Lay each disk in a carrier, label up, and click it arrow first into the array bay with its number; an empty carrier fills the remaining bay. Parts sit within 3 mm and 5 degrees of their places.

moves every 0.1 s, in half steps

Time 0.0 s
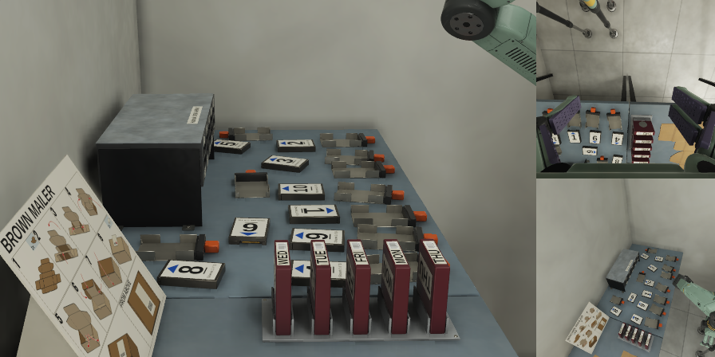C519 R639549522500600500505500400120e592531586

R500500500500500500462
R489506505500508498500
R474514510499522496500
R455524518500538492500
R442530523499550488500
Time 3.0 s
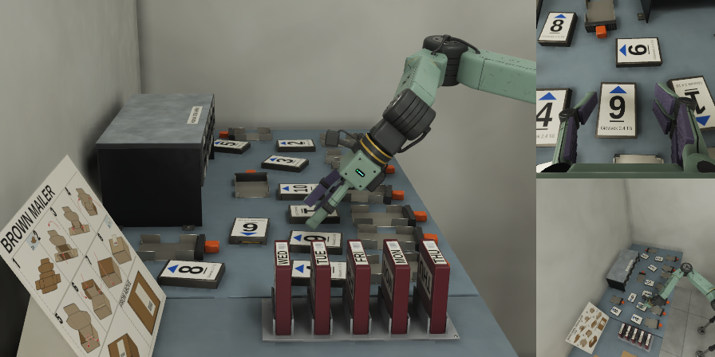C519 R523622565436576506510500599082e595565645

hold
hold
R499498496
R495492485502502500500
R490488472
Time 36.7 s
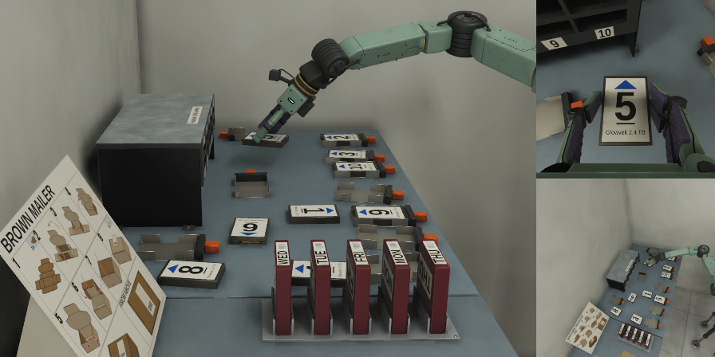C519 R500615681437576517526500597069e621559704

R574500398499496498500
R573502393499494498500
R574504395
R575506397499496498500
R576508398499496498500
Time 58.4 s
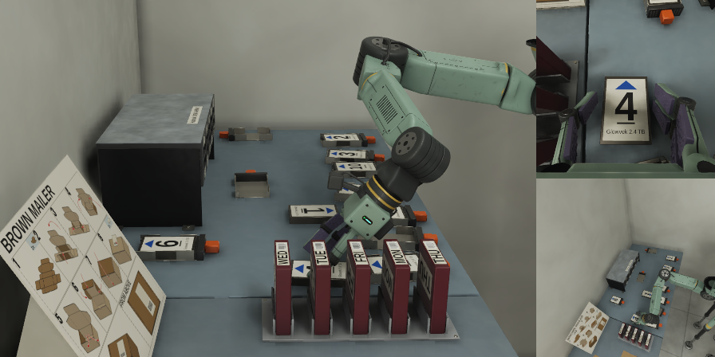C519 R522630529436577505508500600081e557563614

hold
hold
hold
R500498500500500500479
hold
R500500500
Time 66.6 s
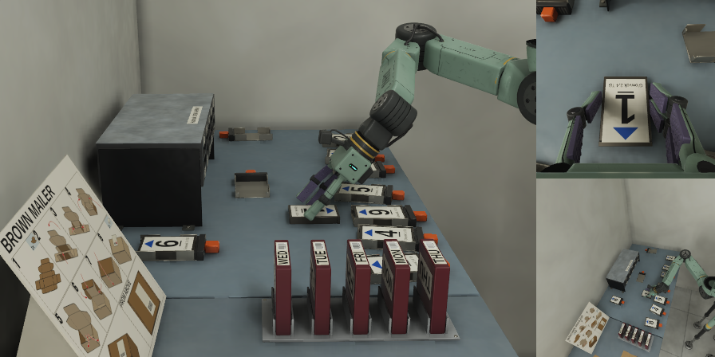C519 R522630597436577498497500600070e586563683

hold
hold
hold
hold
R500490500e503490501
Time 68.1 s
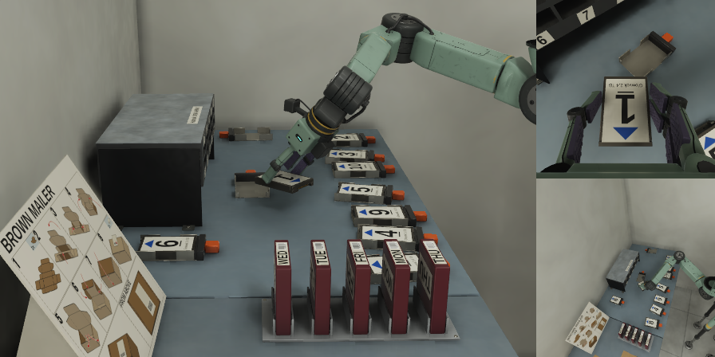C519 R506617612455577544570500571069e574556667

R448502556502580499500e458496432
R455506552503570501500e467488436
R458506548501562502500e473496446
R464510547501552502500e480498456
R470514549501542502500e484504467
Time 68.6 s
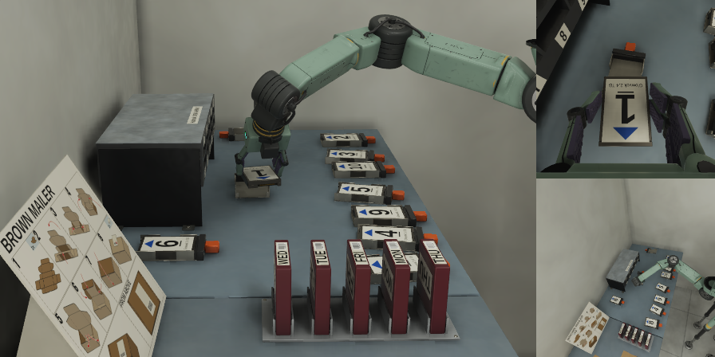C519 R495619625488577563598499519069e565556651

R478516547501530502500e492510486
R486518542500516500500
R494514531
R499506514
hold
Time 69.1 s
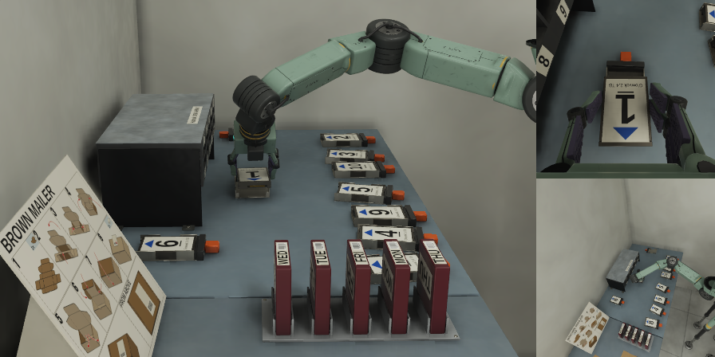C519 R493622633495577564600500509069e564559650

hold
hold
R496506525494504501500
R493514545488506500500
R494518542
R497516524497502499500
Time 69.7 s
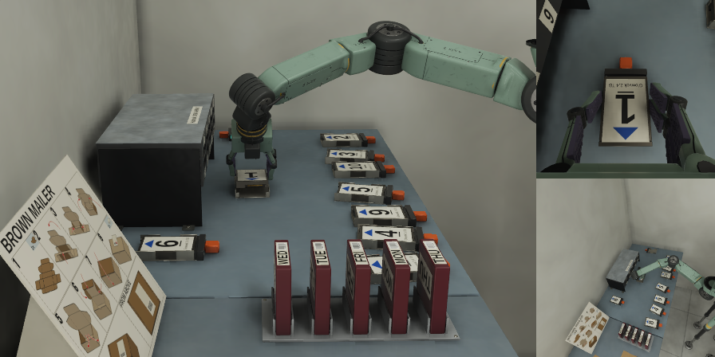C519 R491626641497580560600499506069e566560655

R500512512
R499512507503500501500
R501516502507500501500
R501518497510500501500
R501510497507500501500
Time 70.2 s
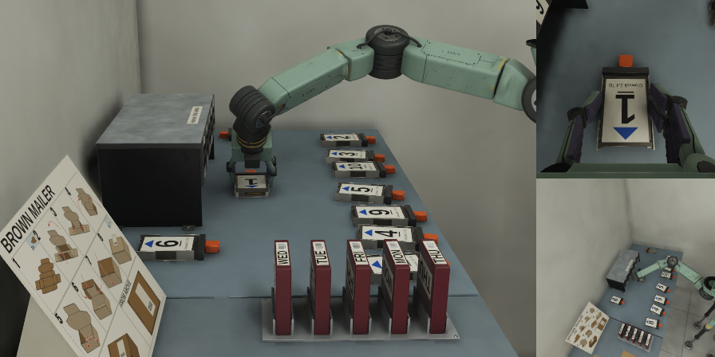C519 R491630641497577564600500505069e565562654

hold
hold
hold
R499500498500500500512
hold
hold
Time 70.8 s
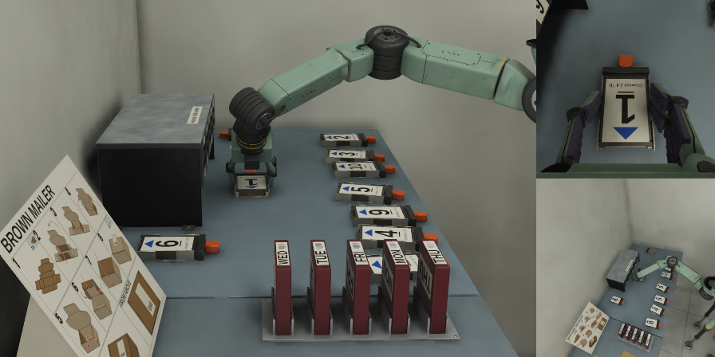C519 R491630641497577564600500505073e565562654

hold
hold
hold
R500496500
R500480500
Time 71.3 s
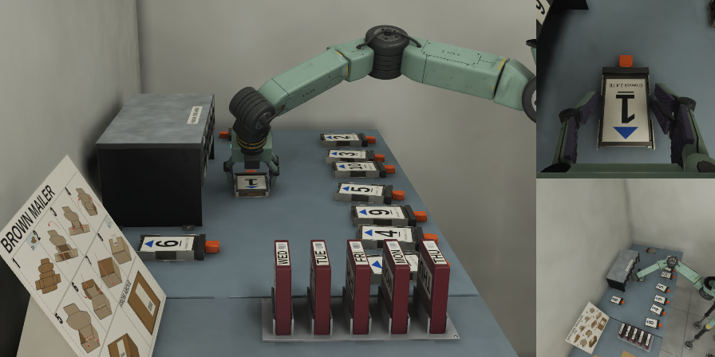C519 R491629641497577564600500505081e565562653

R505460504500502500500
R521450521496510500500
R539450542491520500500
R562458567485532501500
R578470583482540501500
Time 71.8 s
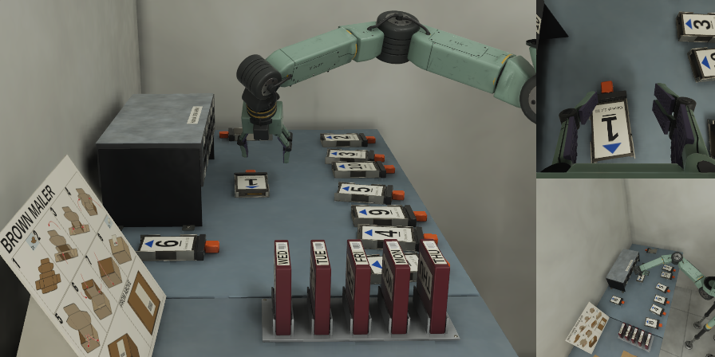C519 R501617652507582558599501488081e571555662

R585478592480544502500
R588484593481546503500
R589488595481548506500
R588490593482546508500
R589492595482546508500
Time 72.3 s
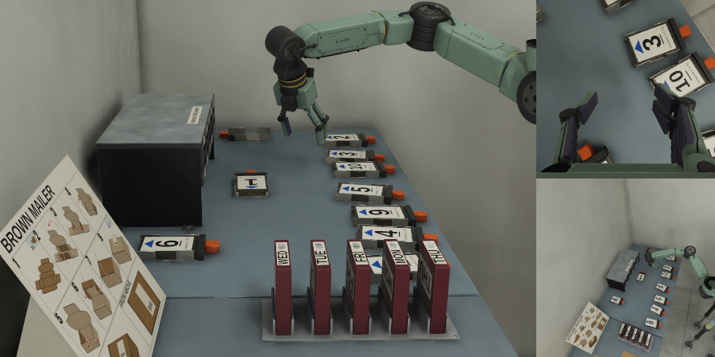C519 R525613677521591536586501448081e593552685

R589496595482548510500
R585498592483546511500
R583500593486546512500e608514550
R583500593487546514500
R583504593488546516500
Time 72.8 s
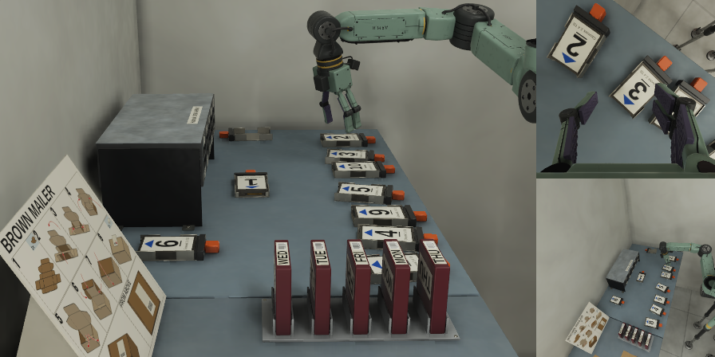C519 R550613705518598511552500415081e629555702

R582506592491546516500
R584508595491546516500
R583514596494546517500
R578518592496544518500
R566522578497538515500e578530501
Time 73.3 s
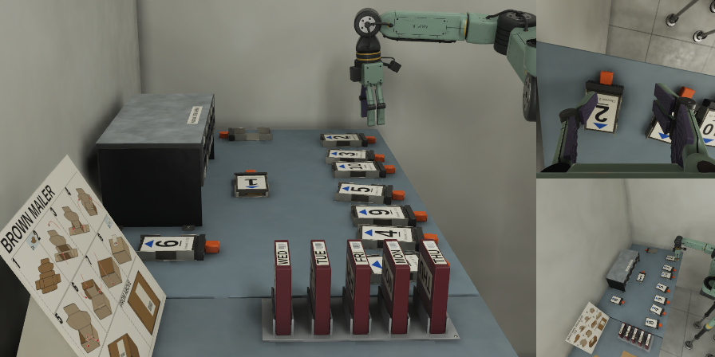C519 R570616727506600501516500401081e651559705

R552528565498532513500
R527534540500520509500
R509536520
R499524507501502502500
R499510503
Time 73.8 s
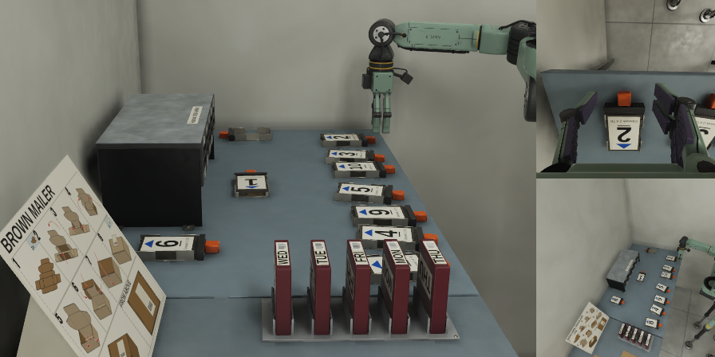C519 R575624735500600500504500400081e660565705

hold
hold
R496522500500500500460
R492542502500502500460
R489544504500502500460
R489532501500500500462
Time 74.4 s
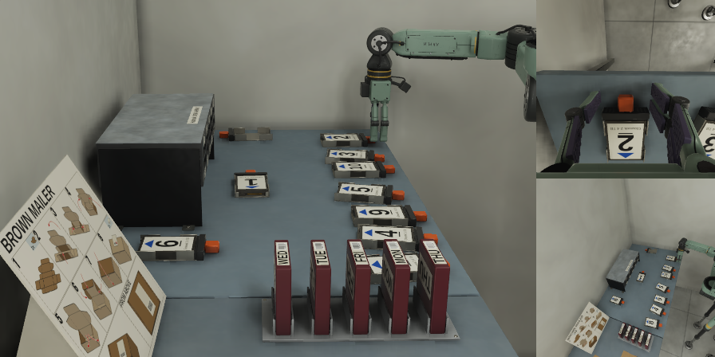C519 R573630736500600500503500400069e659569705

R493516499
R497504499
hold
hold
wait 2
R500500500500500500474
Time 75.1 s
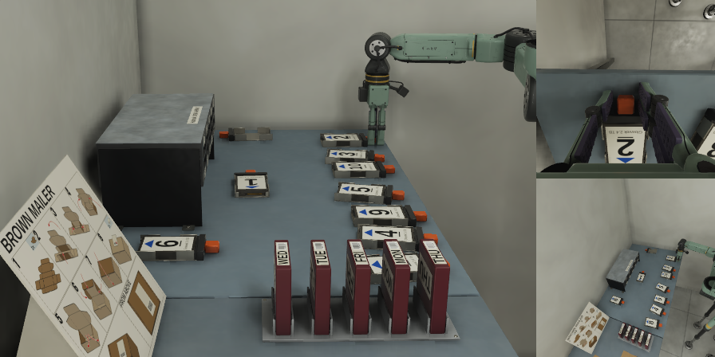C519 R573632736500600500503500400038e658570706

hold
hold
hold
hold
hold
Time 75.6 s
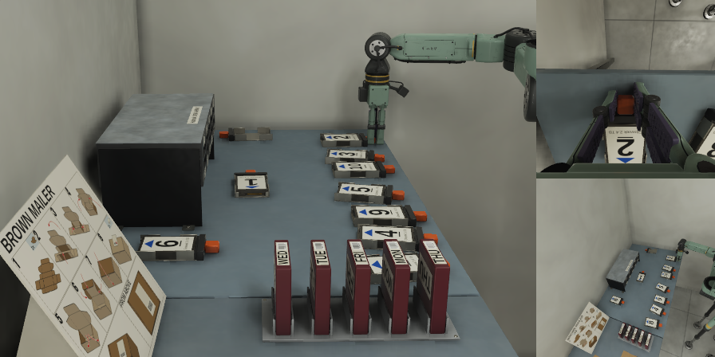C519 R573633736500600500503500400023e658570706

hold
hold
hold
hold
R500488500
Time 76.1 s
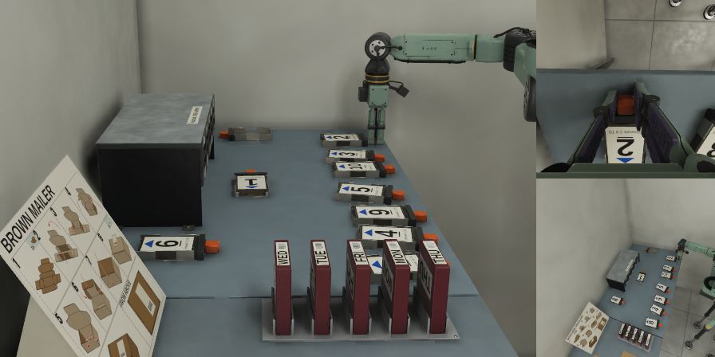C519 R573633736500600500503500400023e658570706

R500466500
R497452495500492500500
R494450485501478502500
R489460476501462502500
R487468468501448502500
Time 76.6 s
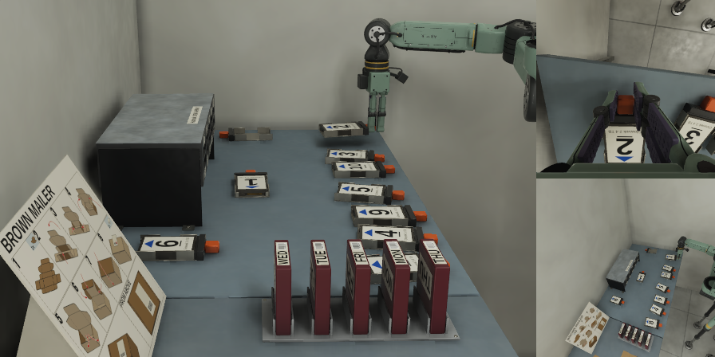C519 R571622733500600501519500402023e657564705

R484476459498436501500
R480478452498424501500
R478480448498418501500e492506502
R476480445499412503500
R474480441499408503500
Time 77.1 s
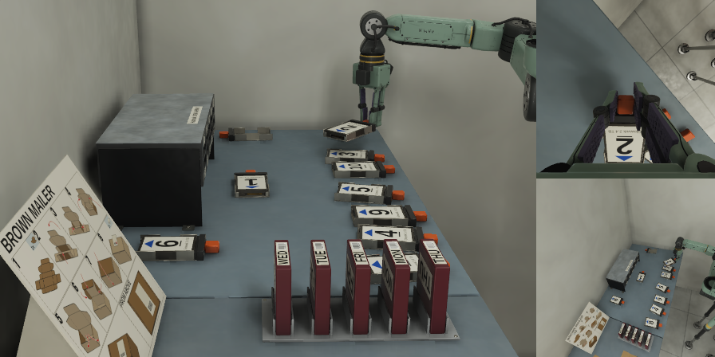C519 R566617720500600500579500439023e655564705

R476482440498408501500
R476484440498406501500
R475486443498410501500
R474484441498408501500
R475486443497406499500
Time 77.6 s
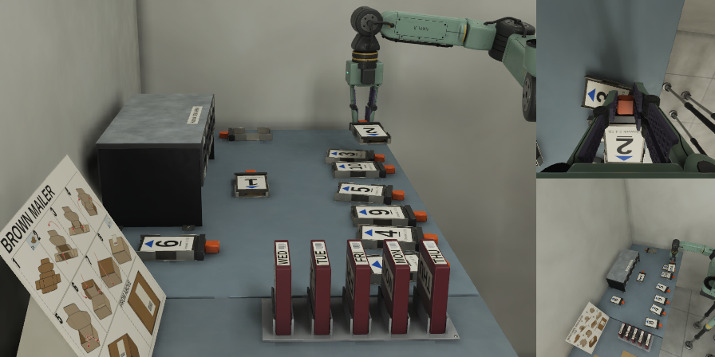C519 R559612704500600500598500521023e649564706

R475488443497408499500
R475488443497408499500
R476486440497408499500e466482496
R474486441497410499500e468480495
R474486441498408501500
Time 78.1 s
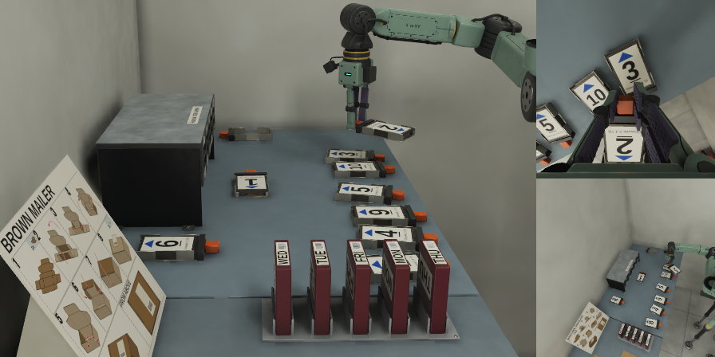C519 R553609688501600500547500588023e640562705

R475490443497408499500
R475490443499408498500e458478491
R474490441499410498500e458474489
R474488441499408498500e454492491
R473490442499408498500e450506491
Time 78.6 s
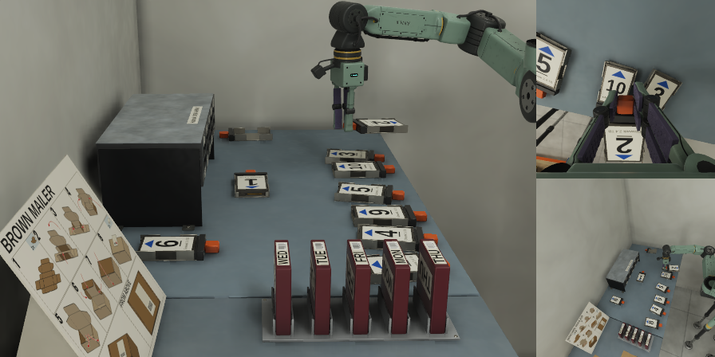C519 R545607671501600500454500589023e626560703

R474490444499410498500e450500489
R474490444499410498500e456476483
R472488440500408500500e453476480
R473488442502408499500
R472490440502406499500
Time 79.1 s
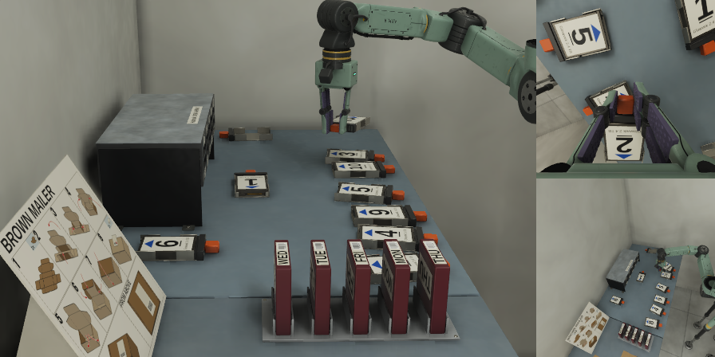C519 R538604656501600501405501531023e616557699

R471492443500410500500
R468490442500408500500e452482474
R468490442500408500500e454474470
R468490442503406501500e450492471
R468492442501408502500
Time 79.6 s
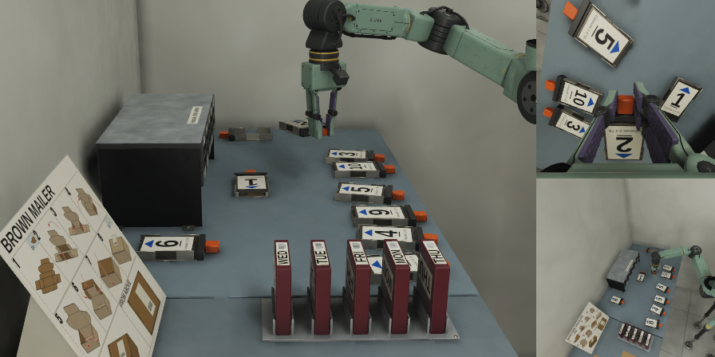C519 R530602641500600501415501448023e602556692

R466490443501410502500
R465490444501412502500
R466492450501420502500e463478466
R467494457501430502500e468474467
R468492463501440502500e467490468
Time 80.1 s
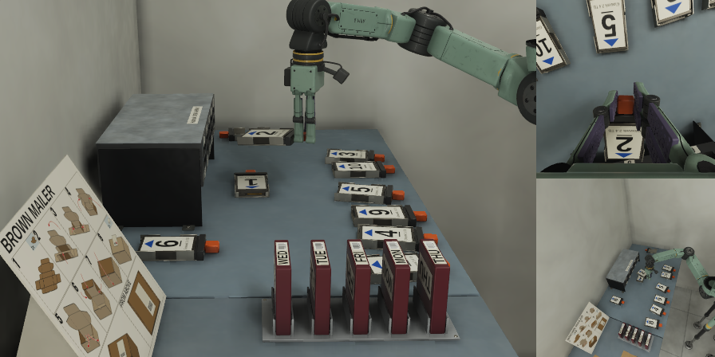C519 R521601626500600500476500403023e589555683

R465494469499450503500
R461496478499466503500
R455496488499484503500
R461498496502496504500
R477498499
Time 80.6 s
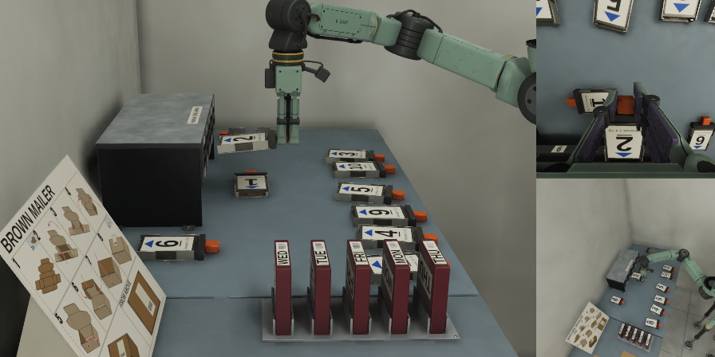C519 R510600621500600500503500400023e581556675

R491498500
hold
R498498501
R500498500499500503500
hold
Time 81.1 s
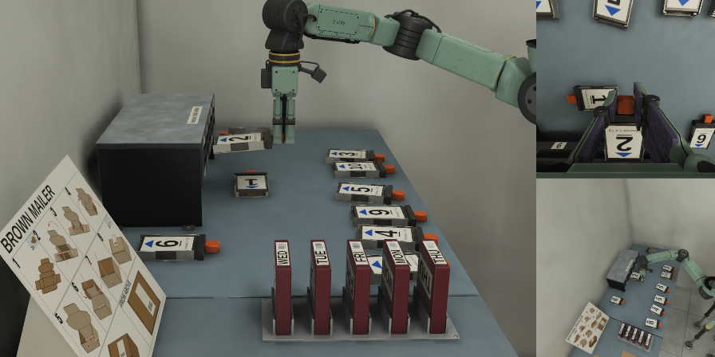C519 R509600621499600500503501400023e580556675

hold
R500498500500498512500
R503498501499498519500
R504498503499498514500
hold
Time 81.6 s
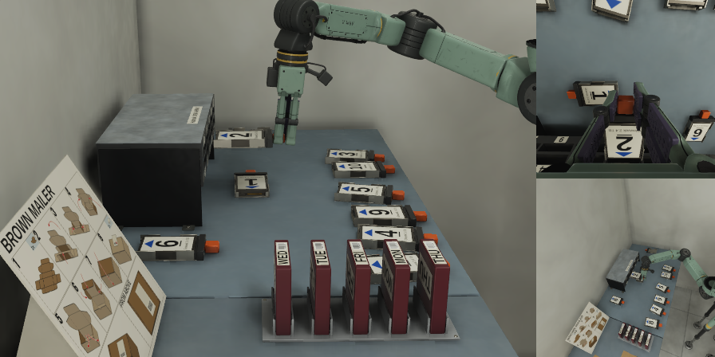C519 R509600622490600500504500400023e584556678

hold
hold
R489496501
R478496501
R475498500
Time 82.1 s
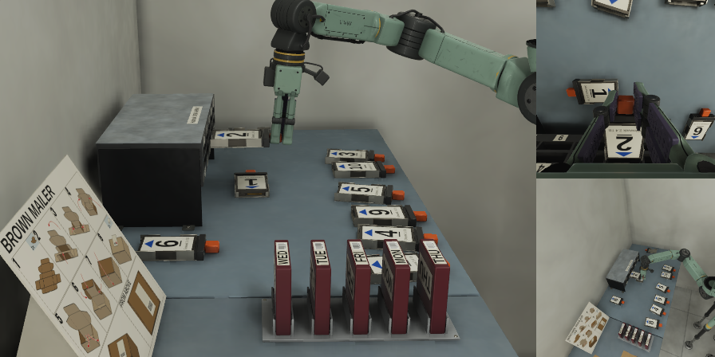C519 R507600622491600499504500400023e582557677

R474500498
R456502499
R436506499499500503500
R426506498
R424504499
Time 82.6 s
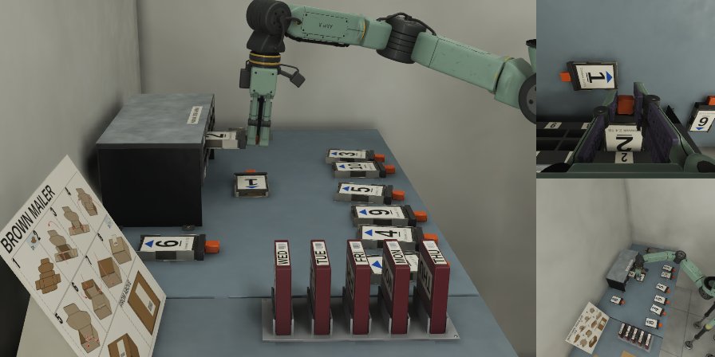C519 R494601621491600499504500400023e575558668

R421502498
R415502499
R427502499
R445500500
R468500499
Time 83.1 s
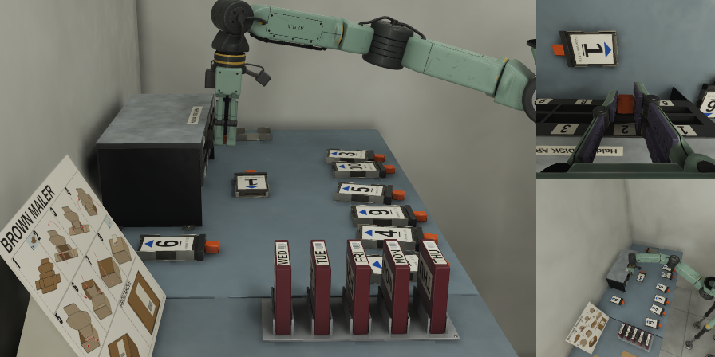C519 R478601621493600499505500400023e565558651

R484500500
R494500501
R504498500
R506498499
R504498500
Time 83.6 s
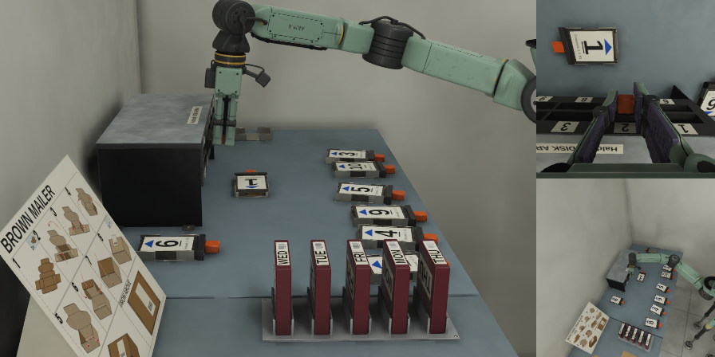C519 R478601621490599499505500400023e566558655

hold
hold
R504498500499502498516
hold
hold
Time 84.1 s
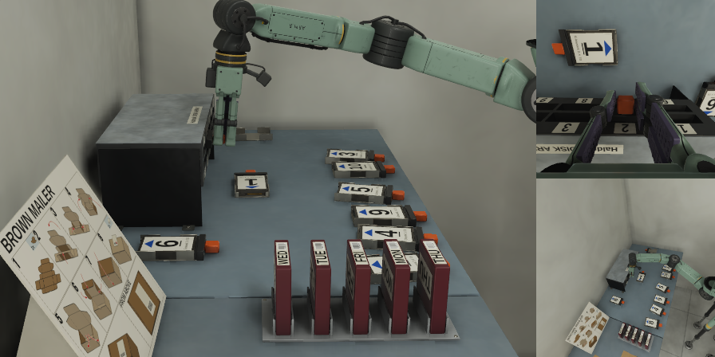C519 R478600621490600499504500400032e566558654

hold
hold
hold
R511500499
R532502501
R552502492
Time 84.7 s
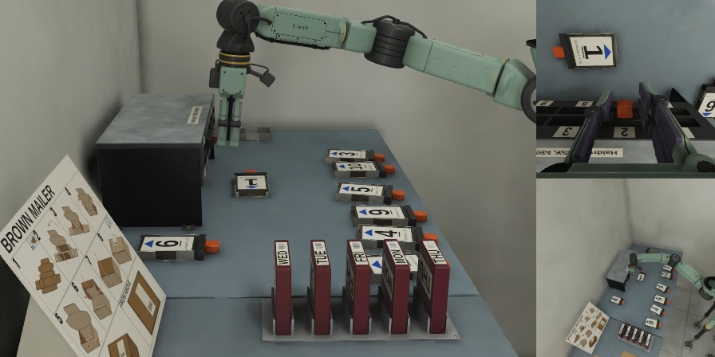C519 R481601621490600499504500400039e568558658

R563502474
R552508442501500497500
R529516404502500495500
R508520377501500493500
R493522371501500493500
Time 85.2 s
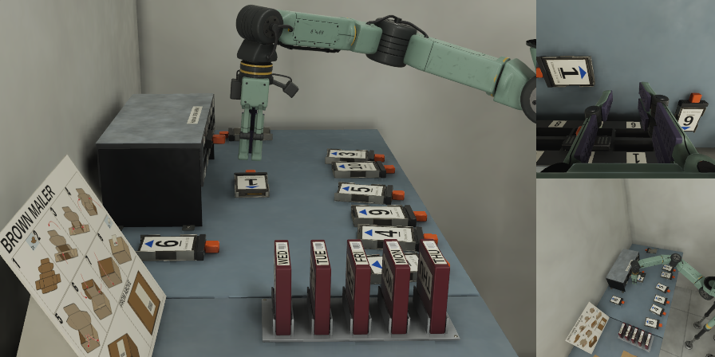C519 R492603602492600500504500400039e567558656

R485524373499500494500
R479528375499500494500
R473534376500502496500
R470538379500502496500
R472542395
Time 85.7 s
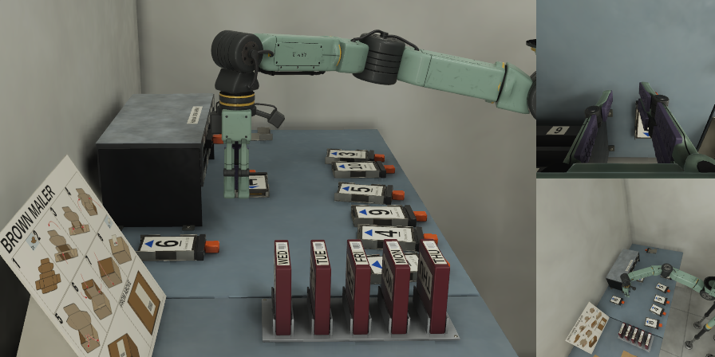C519 R486612568499600500503500400039e557562624

R474546416499500498500
R474546441
R480546472
R486534492
R493516499
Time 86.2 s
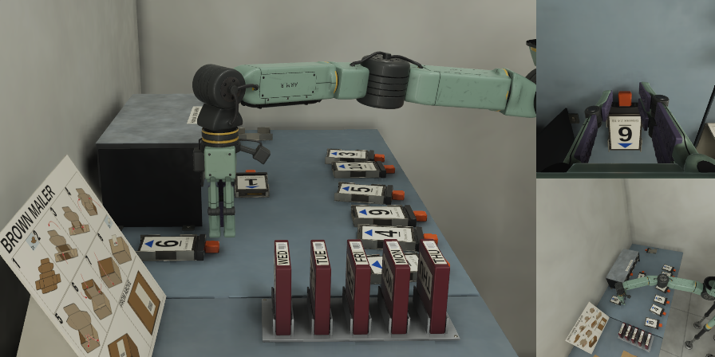C519 R481624555500600500502500400039e557569603

R497502499
hold
hold
R496522502
R492542502
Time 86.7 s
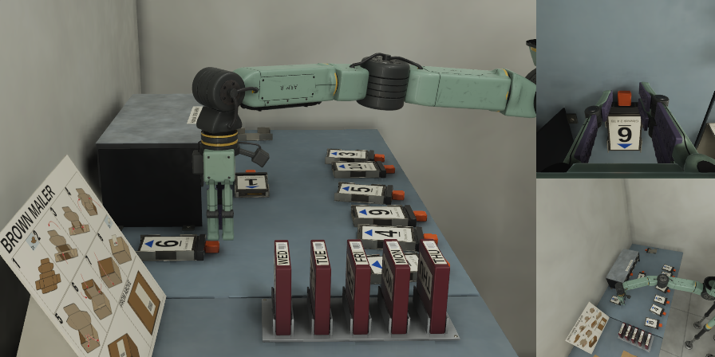C519 R480625555500600500503500400039e557570604

R489544501
R488532500
R494516501
hold
hold
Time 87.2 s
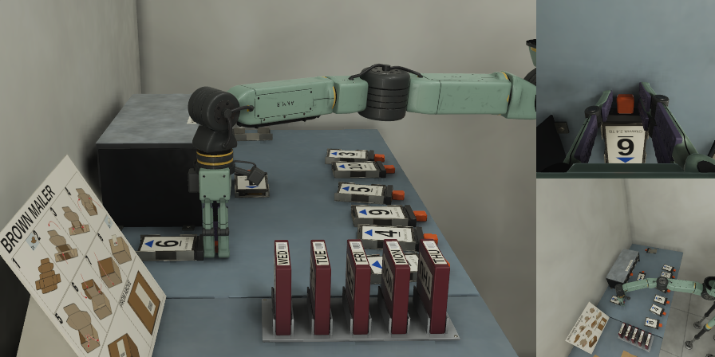C519 R478632555500600500503500400039e557574600

hold
R499500498502500499473
hold
R500500500
hold
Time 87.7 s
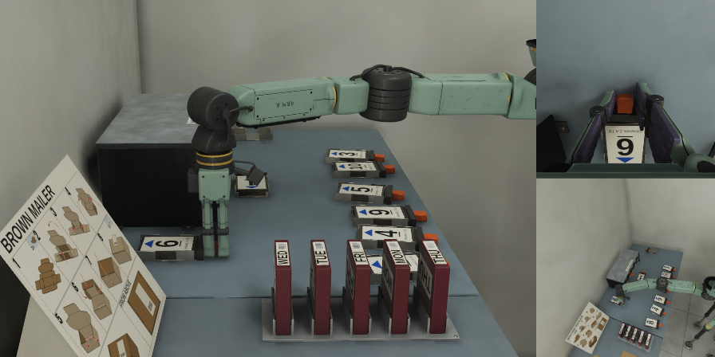C519 R478632555500600500503500400026e557574599

hold
hold
hold
hold
R500496500
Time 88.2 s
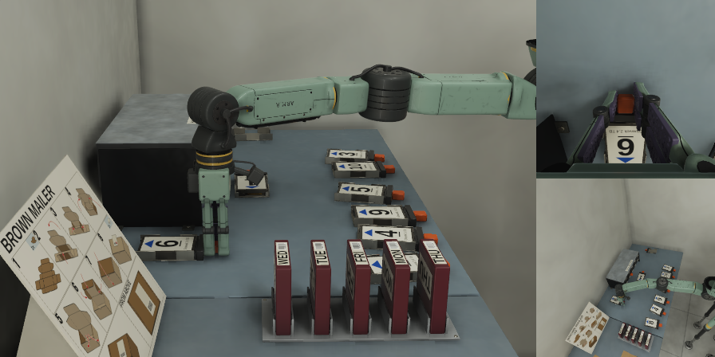C519 R478632555500600500503500400023e557574599

R500478500
R502456499
R515436499499500503500
R535428501
R555436518
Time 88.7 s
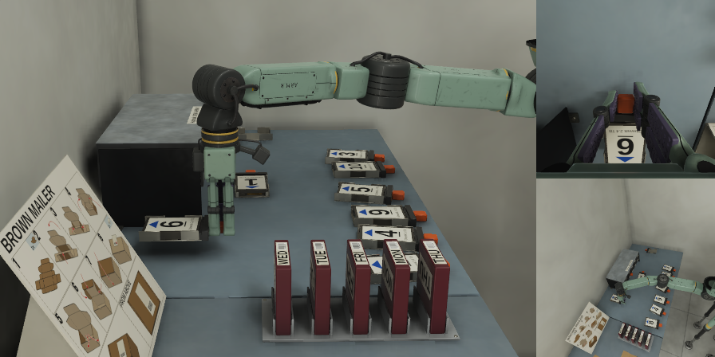C519 R482621555500600500503500400023e557568606

R572452531
R583460548
R587466566500500500500
R586470583
R581476597500500500500
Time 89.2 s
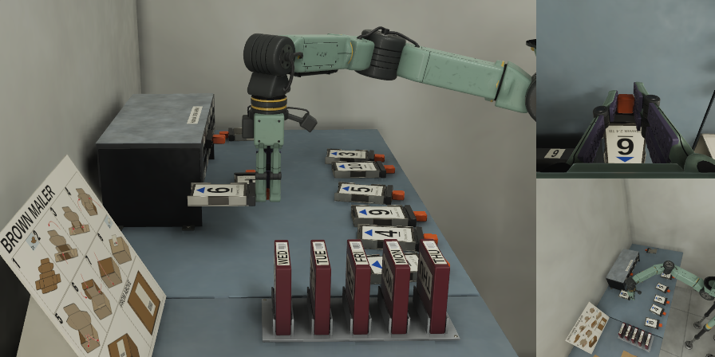C519 R503610569498600501503501400023e560560639

R569480606
R555484613500500500500
R537486610
R512490592
R486494567
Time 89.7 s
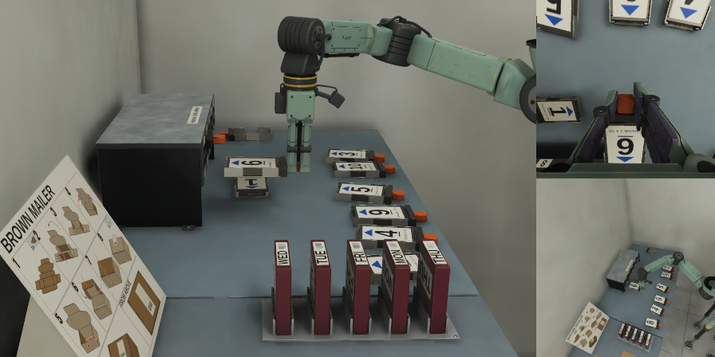C519 R516607597498600500503500400023e573559666

R468496533
R465498508
R475498500
R488498500
R496498500
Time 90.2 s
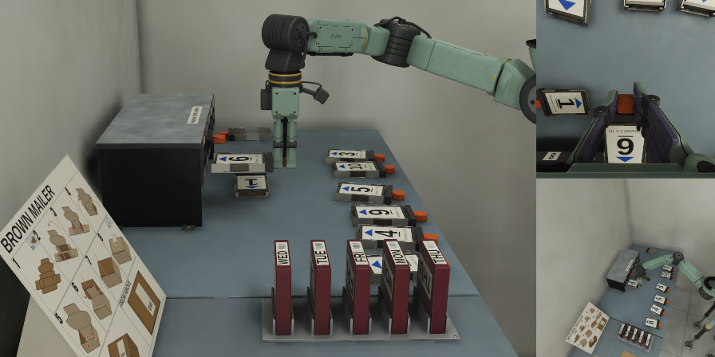C519 R509607601499600501503501400023e572559665

hold
hold
R500498500499500503500
hold
hold
